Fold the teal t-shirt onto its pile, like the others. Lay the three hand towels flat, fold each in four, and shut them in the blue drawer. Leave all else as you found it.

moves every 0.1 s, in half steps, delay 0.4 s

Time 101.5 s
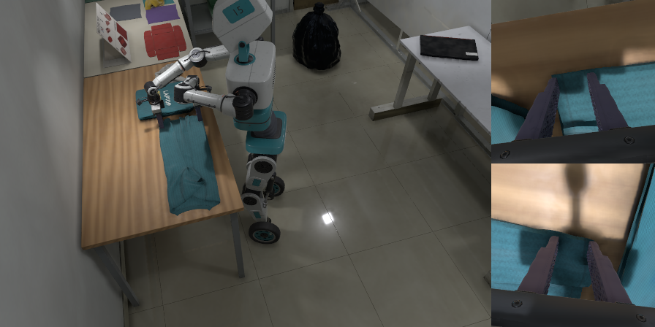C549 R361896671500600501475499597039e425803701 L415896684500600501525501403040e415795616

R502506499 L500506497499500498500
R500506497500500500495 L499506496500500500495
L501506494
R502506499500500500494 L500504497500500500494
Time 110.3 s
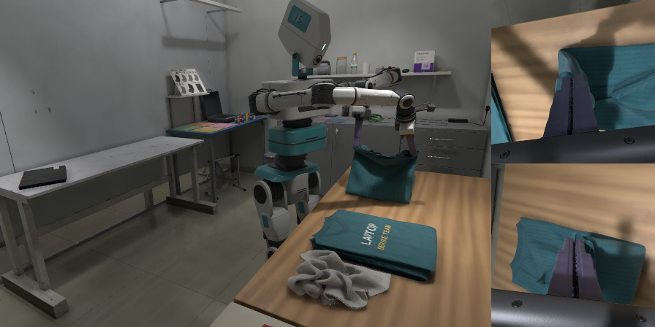C516 R671584569541585533460550423002e569521540 L621584600488597480549523584002e684511665

R498500498 L500500500 B500500503
R499500496500502500500 L498500498 B500500504
R497500493 L497500495 B500500505
R495500493 L497500495500502500500 B500500506
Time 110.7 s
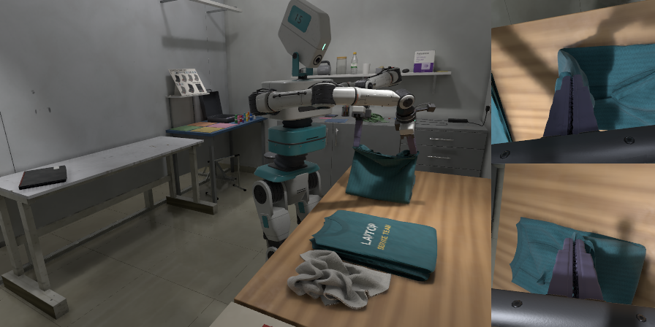C516 R671584569541585533461549423002e569521540 L622584600488597480549523584002e684510665

R495500493500502500500 L499500496 B500500507
R493500491 L497500495500502502500 B500500508
R492500488500502500500 L495500493500504502500 B500500509
R492498487500504500500 L495500491500504500500 B500500510
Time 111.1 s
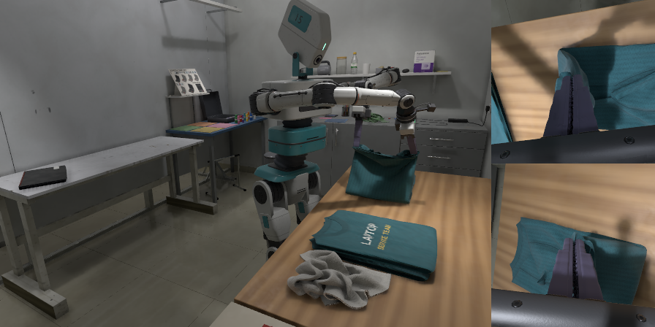C516 R671584569541585534461549422002e569521540 L622584600488597479549524584002e683510666

R492498485500504500500 L495500491 B500500511
R491500482500504500500 L495500491500504500500 B500500512
R489500482500504500500 L494500489 B500500513
R489500482500504500500 L494500489500504500500 B500500513
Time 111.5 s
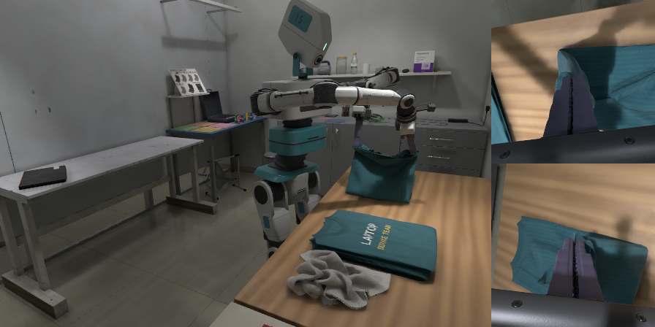C516 R672584570540585534461549422002e570520538 L622584601487597479549524584002e683511668

R488500478500506500500 L492500488500506500500 B500500514
R486500477502506500500 L492500487500506500500 B500500515
R486500477500506500500 L492498487500506500500 B500500516
R486500475500506500500e482488487 L492498485498506500500e497490483 B500500517
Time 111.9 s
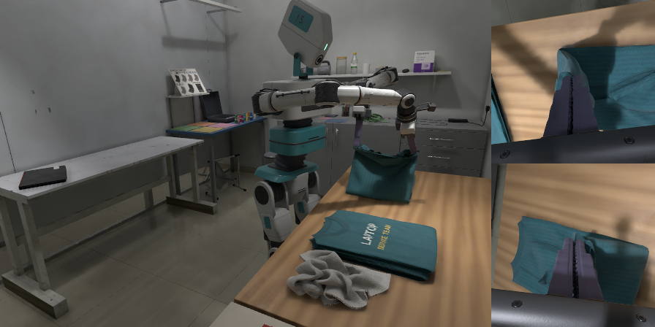C516 R672584571540585534462549422002e571519536 L622584601488597479548524585002e681510670

R484500473500506500500 L490500484498506500500 B500500518
R482500473500506500500 L490500484500506500500 B500500518
R483500471500506500500 L490500484500508500500 B500500519
R483500469500508500500 L491500482500508500500 B500500520
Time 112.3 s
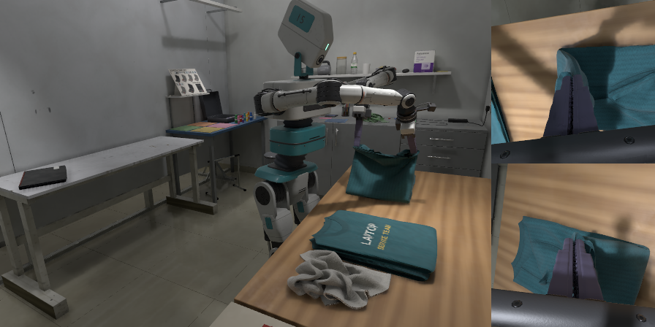C516 R672584571540585534462549422002e572519534 L622584601488597479548524585002e680509671

R481500468500508500500 L489500482500508502500 B500500520
R481500468500508500500 L489500482500508502500 B500500521
R479500466500508500500 L489500480500508500500 B500500521
R479500466500508500500 L489500480500508500500 B500500522
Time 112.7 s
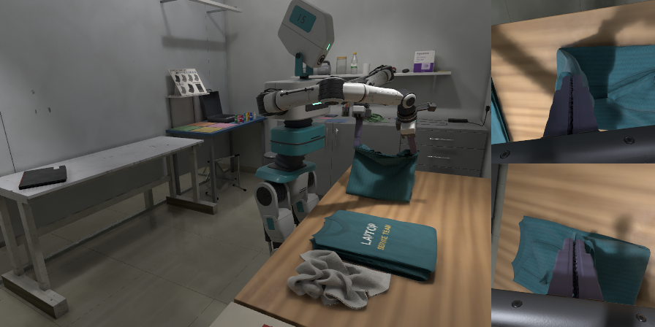C516 R673584572540585534463549422002e573516531 L623584602489597479548524585002e677508673

R478500464500508500500 L488500478498508500500 B500500522
R478500464500508502500 L488500478498510500500 B500500523
R480498462500508500500 L488500478500510500500 B500500523
R478500462500510500500 L488498478500508500500 B500500524
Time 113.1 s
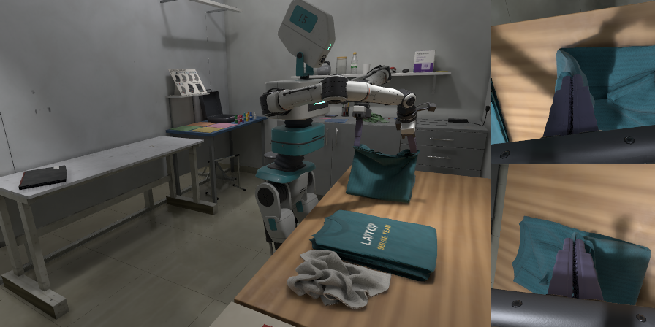C516 R673584572540585534463549421002e575515527 L623584602488597479547524585002e675508676

R476500460500510500500 L488498478500508500500 B500500524
R476500462500510500500 L488500478500510500500 B500500524
R476500460500510500500 L486502477500510500500 B500500524
R476500460500508500500 L486500477498510500500 B500500525
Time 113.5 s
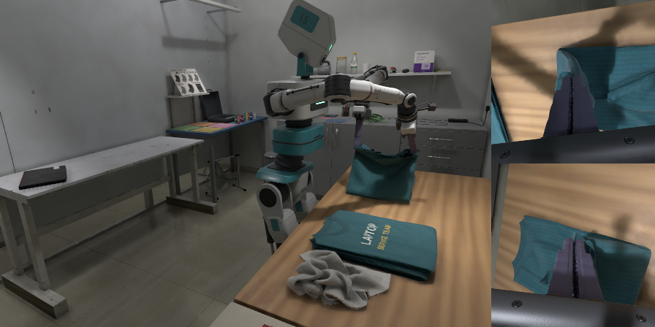C516 R673584572540585534463549421002e576514524 L623584602488597479547524585002e672508678

R476500460500508500500 L486500475498510500500e494492473 B500500525
R476500460500510502500 L488500476500510500500e495494471 B500500525
R475500457500510502500e466486482 L486498475500510500500 B500500525
R475500457500510500500e463488480 L486500475500510502500 B500500525
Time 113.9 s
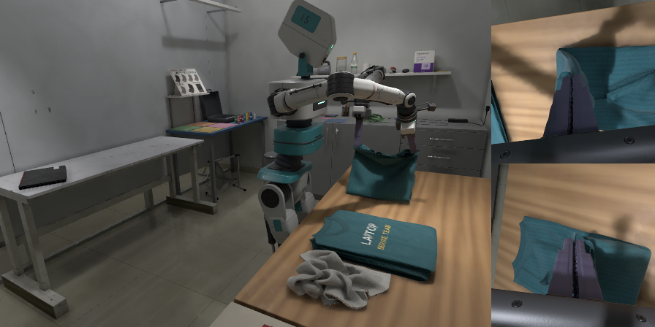C516 R673584572540585534463549421002e578512521 L623584602488597479547524585002e669508680

R476500460500510500500 L486500475500510502500 B500500525
R476500460500510500500 L486500475500510500500 B500500524
R474500459500510500500 L486500475498510500500 B500500524
R475500457500510500500 L486500477498510500500 B500500525
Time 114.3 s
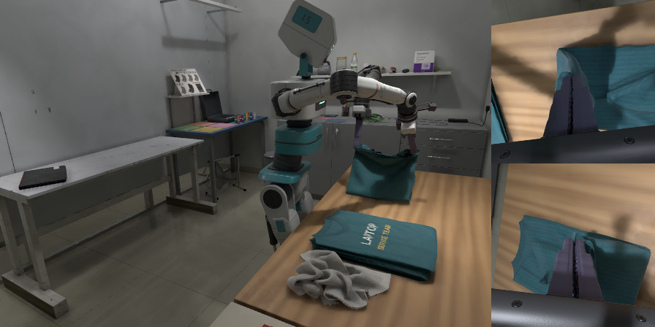C516 R673584572540585534463549421002e580511518 L623584602489597479547524585002e665507682

R476500460500510500500 L488498478500510500500 B500500525
R476500460500510502500 L488500478500510500500 B500500524
R475500457500510500500 L486500475500510500500 B500500523
R474500459500510500500 L486500475500510500500 B500500523
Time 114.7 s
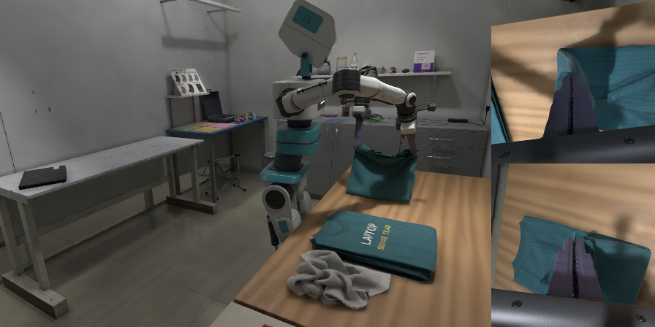C516 R673584572540585534463549421002e581510515 L623584602488597479547524585002e661508684

R476500462500510500500 L488500476500510500500 B500500523
R478500462500510500500 L488500478498508500500 B500500523
R478500462500508500500 L488500478498508500500 B500500523
R478500462500508502500e464498484 L486500477500510500500 B500500522
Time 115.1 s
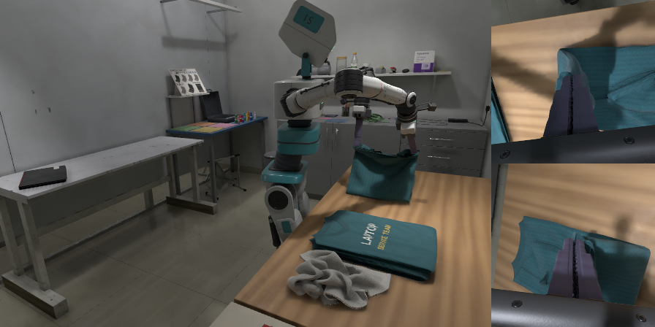C516 R673584572540585534462549422002e582510512 L623584602488597479547524585002e658509685

R478500462500510502500e466496486 L488500478500510500500 B500500521
R478500464500510500500 L487500480500508500500 B500500520
R478500464500508500500 L487500480500508500500 B500500520
R480500464500508500500 L487498480500508500500 B500500520
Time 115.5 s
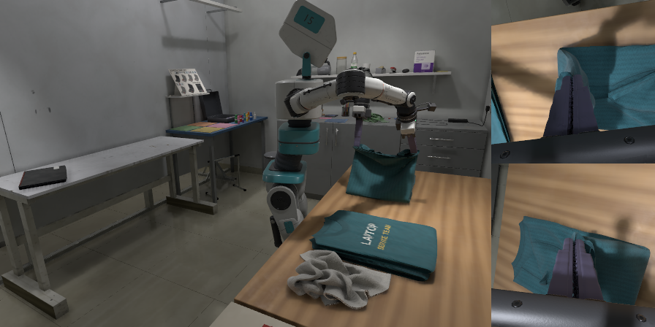C516 R673584572540585534462549422002e583511510 L623584601488597479547524585002e654510687

R479500468500508500500 L489498480500508500500 B500500519
R481500468500508500500 L489500482500508500500 B500500518
R481500468500508500500 L491500482498508500500 B500500517
R481500468500508500500 L491500482498508500500e495494481 B500500517
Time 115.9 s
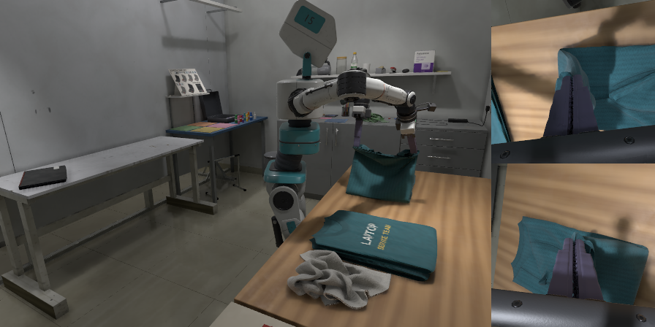C516 R672584571540585534462549422002e583511508 L622584601488597479548524584002e650510687

R483500471500506500500 L491500482500508500500e495496479 B500500516
R484500473500506500500 L490500484500506500500 B500500515
R484502473500506500500 L490500484500506500500 B500500514
R484500475500506500500 L492500485500506500500 B500500513
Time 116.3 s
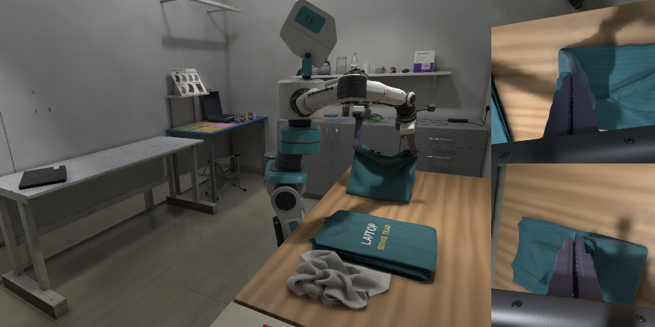C516 R672584570541585534461549422002e583514506 L622584601488597479549524584002e647511688

R486500477500506500500 L490500486500506500500 B500500512
R486500477500506500500 L492500488500506500500 B500500512
R487500480500506500500 L494500489 B500500511
R489500482 L494500489500504502500 B500500510
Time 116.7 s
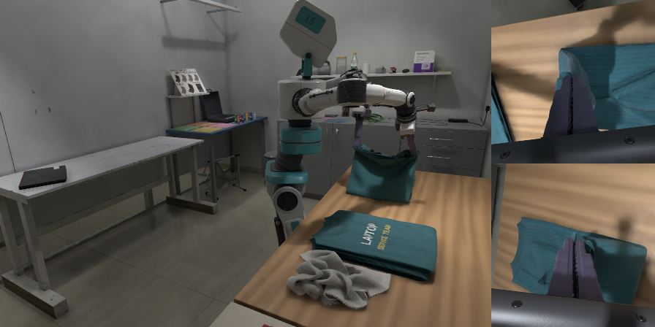C516 R671584569541585534461550422002e582517505 L622584600488597479549524584002e644511688

R489500482500504502500 L494500489500504500500 B500500509
R490500484500504500500 L493500491498504500500 B500500508
R490500484500504500500 L493500491498504500500 B500500506
R492500487 L495500491500504500500 B500500505
